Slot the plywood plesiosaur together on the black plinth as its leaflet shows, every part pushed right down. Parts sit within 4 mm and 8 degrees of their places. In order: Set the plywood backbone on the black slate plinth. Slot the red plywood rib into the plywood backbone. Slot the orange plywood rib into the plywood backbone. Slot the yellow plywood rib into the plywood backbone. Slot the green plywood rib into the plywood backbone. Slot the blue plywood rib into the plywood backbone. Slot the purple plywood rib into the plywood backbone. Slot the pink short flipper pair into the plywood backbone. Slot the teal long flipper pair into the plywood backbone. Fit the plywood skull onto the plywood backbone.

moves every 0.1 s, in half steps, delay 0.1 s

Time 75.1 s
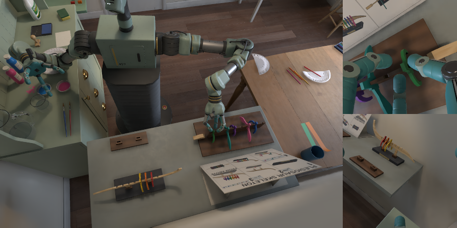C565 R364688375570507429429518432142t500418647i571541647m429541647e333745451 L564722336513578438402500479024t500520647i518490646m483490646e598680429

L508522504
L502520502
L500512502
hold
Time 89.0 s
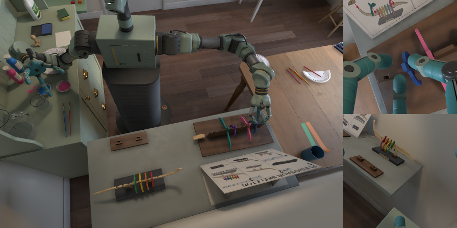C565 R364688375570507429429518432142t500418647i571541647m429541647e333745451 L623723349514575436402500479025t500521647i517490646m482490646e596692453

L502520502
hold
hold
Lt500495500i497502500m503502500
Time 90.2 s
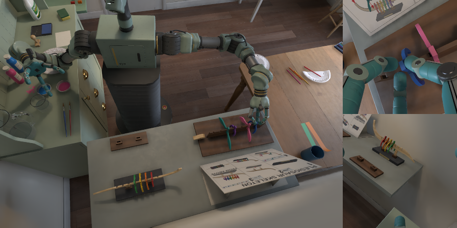C565 R365688375570507429429518432142t500418647i571541647m429541647e333745451 L624727349514575436402500479012t500516647i509495647m486492646e596693453

Li496503500
Li499501500
Lt500493497i494504495m507504496
Lt500488494i488507491m513507493
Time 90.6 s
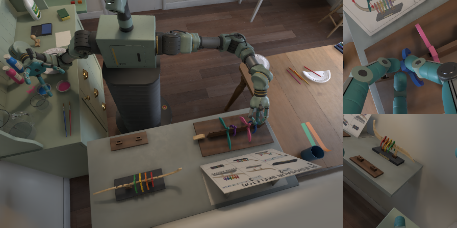C565 R364688375570507429429518432142t500418647i571541647m429541647e333745451 L624727349514575436402500479009t500515647i506496646m487493646e596693454

Lt500486493i486509489m516509491
L500494502t500492496i493506495m506503497
L500478502t500491496i491507494m507503497e500504496
L500458502m507503496
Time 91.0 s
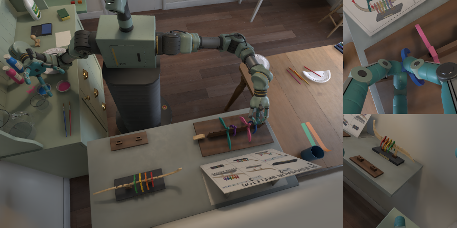C565 R364688375570507429429518432142t500418647i571541647m429541647e333745451 L624727349514575436402500479003t500514646i503496645m491496643e596693453

L498430502
L498408502
L496388502
L492378500
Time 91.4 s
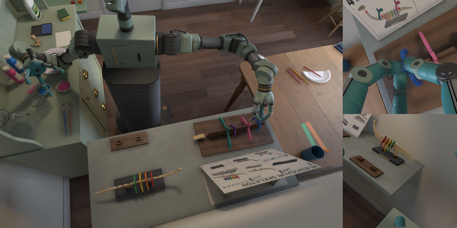C565 R365688375570507429429518432142t500418647i571541647m429541647e333745451 L624714349514575435402500479003t500513646i504496645m492495643e596691452

L478376492
L462380483t500490495i489509492m509505495
L442394473t500488494i487510490m511506493
L424410465t500491496i490507493m507504496
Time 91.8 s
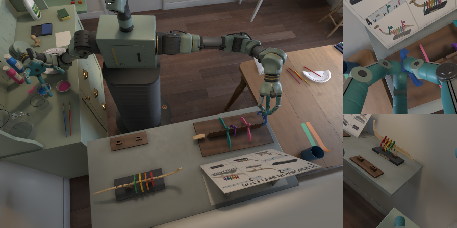C565 R365688375570507429429518432142t500418647i571541647m429541647e333745451 L620692347514575435402500479003t500513646i503496645m492496643e598684445

L407434457
L395456453
L389476448
L385488448
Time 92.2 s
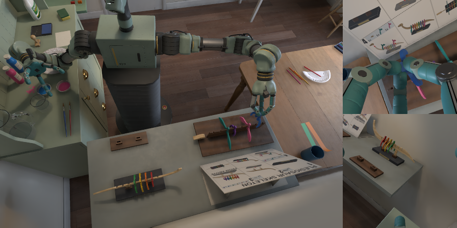C565 R364688375570507429429518432142t500418647i571541647m429541647e333745451 L600681337514575436402501479003t500513646i503496645m492496643e598677432

L385494448500498502500e491466442
L385496448e487458436
L387494446
L385496446
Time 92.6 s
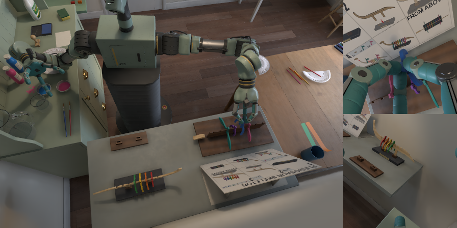C565 R364688375570507429429518432142t500418647i571541647m429541647e333745451 L580680327515575436403500478003t500513646i503496645m492496643e596670421

L385498448
L385498448500500500500
L387498448
L387496448
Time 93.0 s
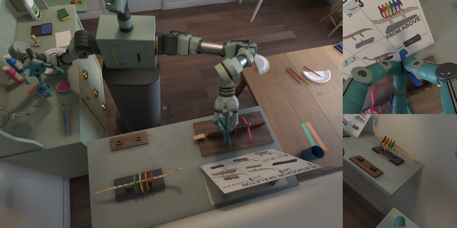C565 R364688375570507429429518432142t500418647i571541647m429541647e333745451 L559680317515576436403500477003t500513646i503496645m492496643e590663406

L387496446
L385496446
L387496448
L387498448
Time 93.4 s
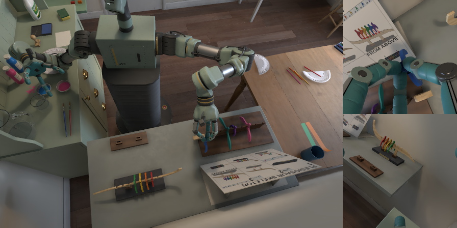C565 R364688375570507429429518432142t500418647i571541647m429541647e333745451 L538680307515576436403500477003t500513646i503496645m492496643e579656389

L387498448500500500500
L387498448
L387496448
L389496448
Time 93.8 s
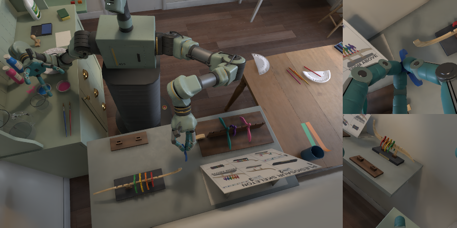C565 R364688375570507429429518432142t500418647i571541647m429541647e333745451 L519680298515576437403500477003t500513646i503496645m492496643e568652377

L389496448
L389498448
L387498448
L389498448500498502500
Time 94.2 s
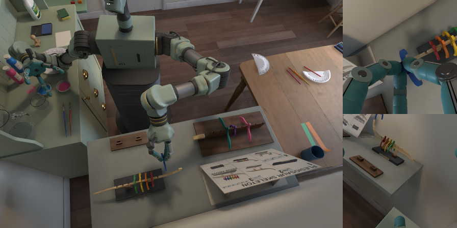C565 R364688375570507429429518432142t500418647i571541647m429541647e333745451 L496680287515576437403500477003t500513646i503496645m492496643e545649361

L389498448t500490495i490508493m508504496
L391500448t500489494i488509491m510505494
L397512453498500500500t500487493i486510490m512506493
L409530459i486510489m512507492
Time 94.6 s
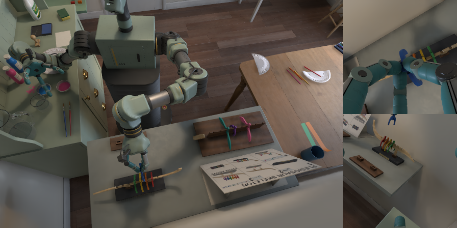C565 R364689375570507429429518432142t500418647i571541647m429541647e333745451 L475681277515576437403500476002t500513646i503496645m492496643e523648354

L428552467t500486493i485511489m513507492
L448568475
L470578486t500488494i488509491m510505494e468544484
L486582494t500491495i491507493m508504496
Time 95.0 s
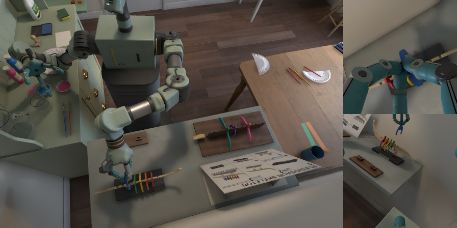C565 R364689375570507429429518432142t500418647i571541647m429541647e333745451 L464693271516576437403500476002t500513646i503496645m492496643e511655350

L496582500
L500578504i490508493
L502564504e500528492
L502550502e498518496
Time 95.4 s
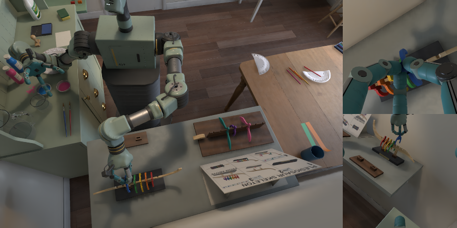C565 R364688375570507429429518432142t500418647i571541647m429541647e333745451 L463708271516576437403500476003t500513646i503496645m492496644e512663348

L502526502
hold
hold
hold
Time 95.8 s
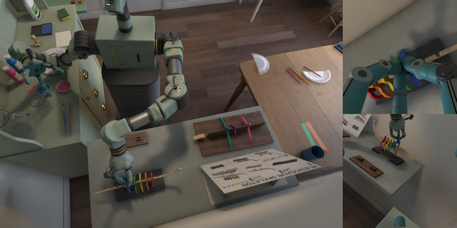C565 R364689375570507429429518432142t500418647i571541647m429541647e333745451 L463711271515576437403500476003t500513646i503496645m492496644e512663348

hold
hold
L506498504
hold
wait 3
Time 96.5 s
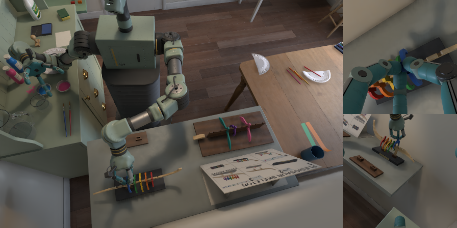C565 R364688375570507429429518432142t500418647i571541647m429541647e333745451 L463711271515576437403500476003t500513646i503496645m492496644e513663348

L502500502502500500500
L502504500504502500500
L504508498506504502500
L504508498506506502500
L504510500
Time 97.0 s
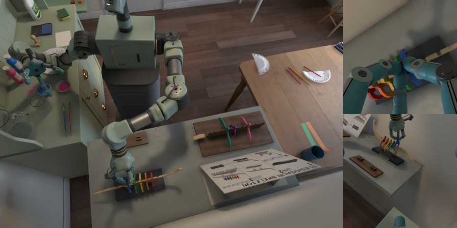C565 R364689375570507429429518432142t500418647i571541647m429541647e333745451 L463713270514578439402500478003t500513646i503496645m492496644e513665348

L502510502
L502510504
L502510504
L502512504
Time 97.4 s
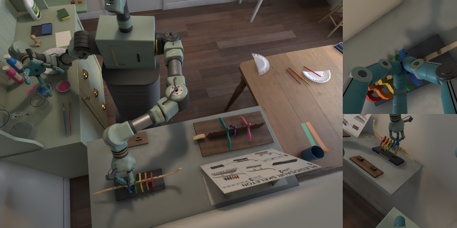C565 R364688375570507429429518432142t500418647i571541647m429541647e333745451 L463715270513579439402500479003t500513646i503496645m492496644e513666347

L502512502
L502512502
L502510502
L502510504
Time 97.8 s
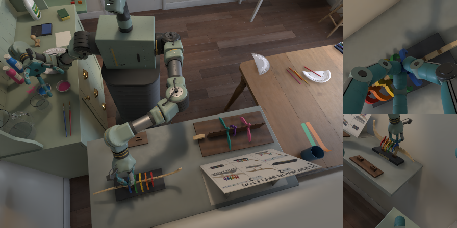C565 R364688375570507429429518432142t500418647i571541647m429541647e333745451 L463718270513579440402500479003t500513646i503496645m492496644e513667347

L502510504
L502510502
L502510502
L502510502
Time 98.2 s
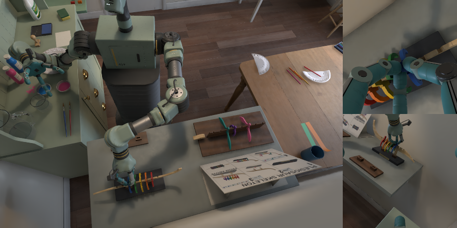C565 R364688375570507429429518432142t500418647i571541647m429541647e333745451 L463720270513579439402500479003t500513646i503496645m492496644e513669347

hold
hold
hold
L502496504t500494497i494505496m505503497
L502492506t500499500i499501500m501500500
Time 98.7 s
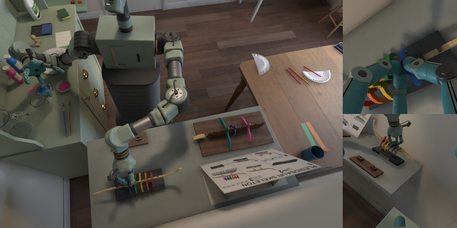C565 R364688375570507429429518432142t500418647i571541647m429541647e333745451 L463721270513578439402500479003t500513646i503496645m492496644e513669347

Lt500501500i501499500m499499500
Lt500502500i502499500m498499500
Lt500503499i503498499m497499499
L502494502t500506500i508496500m495497501
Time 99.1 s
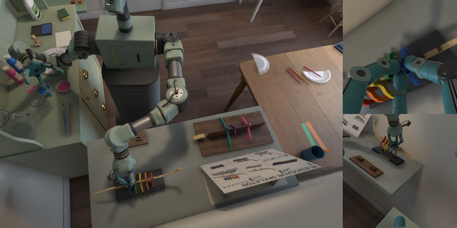C565 R364688375570507429429518432142t500418647i571541647m429541647e333745451 L463721271513579440402500479008t500516646i506494645m490494644e514669347

L502482500t500505500i511495501m495497502
L506466502t500502500m495497502
L520446510i506498501
L540434521m498498501
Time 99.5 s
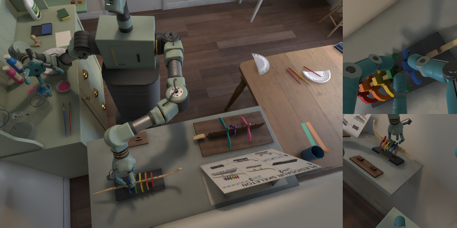C565 R364689375570507429429518432142t500418647i571541647m429541647e333745451 L464716271513578439402500479022t500520646i516490646m484491646e514666348

L567448539
L593470551m499499501
L607492561
L611498562
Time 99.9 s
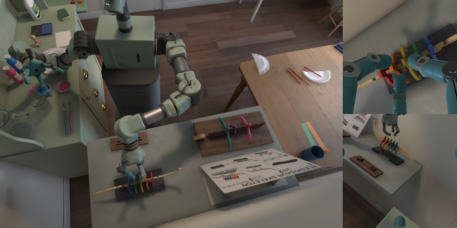C565 R364688375570507429429518432142t500418647i571541647m429541647e333745451 L476709277513578439402500479024t500520646i517490646m483490647e526660350

L611498564e611504542
L609498562e609504550
L609498564e605506555
L609498562
